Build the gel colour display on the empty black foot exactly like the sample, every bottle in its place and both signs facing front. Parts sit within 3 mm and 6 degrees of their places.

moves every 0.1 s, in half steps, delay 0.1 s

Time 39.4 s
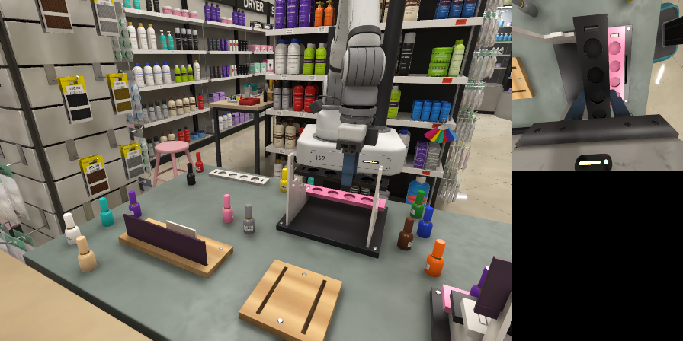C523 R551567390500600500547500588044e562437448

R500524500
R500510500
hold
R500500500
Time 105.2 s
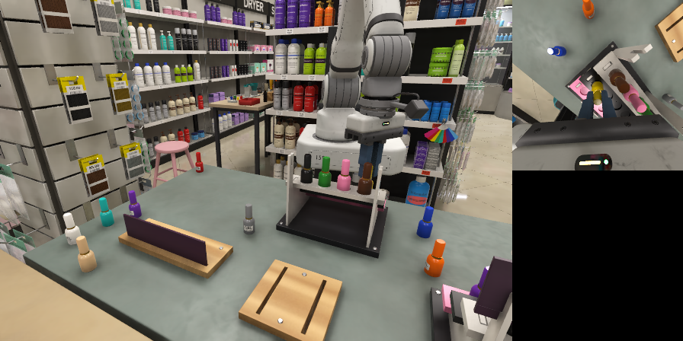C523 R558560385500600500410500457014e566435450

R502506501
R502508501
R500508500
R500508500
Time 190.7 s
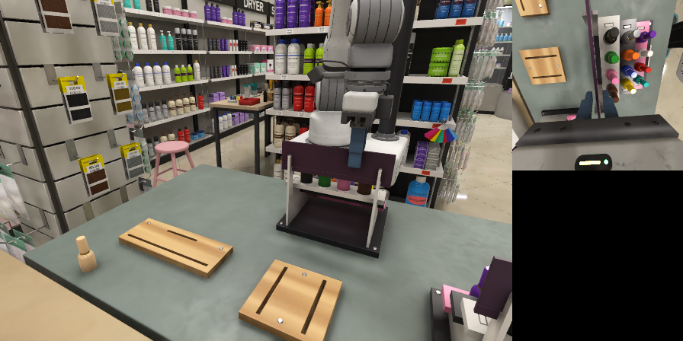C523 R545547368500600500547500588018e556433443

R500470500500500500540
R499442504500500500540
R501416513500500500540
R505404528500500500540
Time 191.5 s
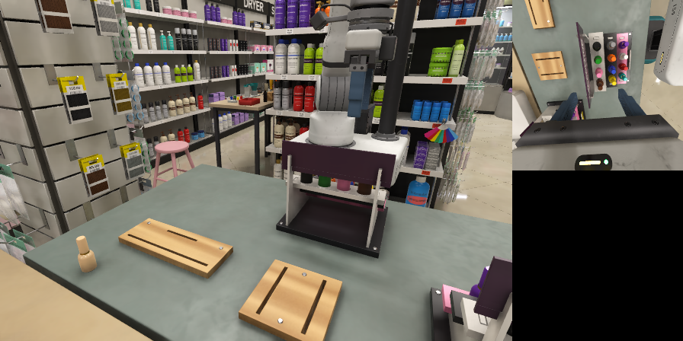C523 R546522380500600499547501588085e560427468

R503492526502500501500
hold
hold
hold
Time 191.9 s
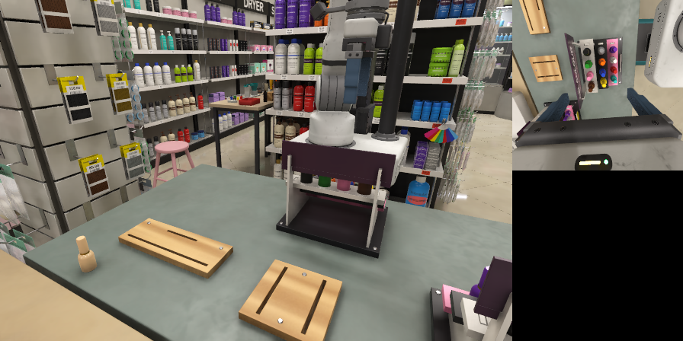C523 R547520385500600499547501588110e561427471

hold
hold
hold
hold
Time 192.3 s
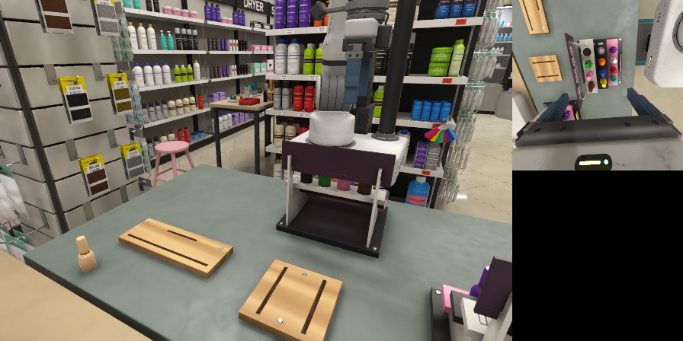C523 R547520385500600500547501588110e561427471

hold
hold
hold
hold
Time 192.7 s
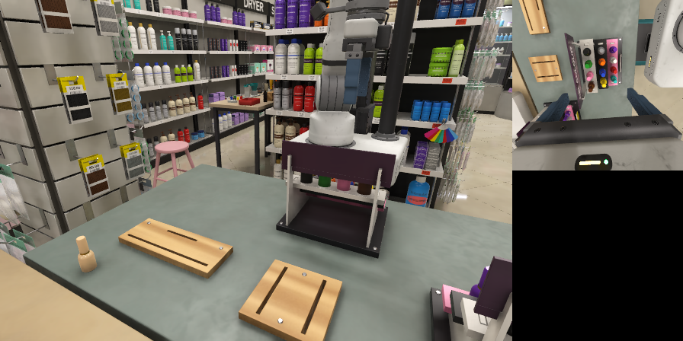C523 R547520385500600500547501588110e561427471

done
